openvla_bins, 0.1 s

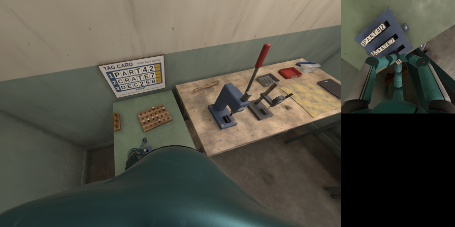R -151 275 644, 8 52 85, 67 60 -44, 10, tips 0 -13 153, 11 6 153, -13 7 152. Base. Camera 788, 0 -54 -84

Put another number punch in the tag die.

128 129 129 129 127 128 0 128 128 128 128 128 128 128 128 128 128 128 128
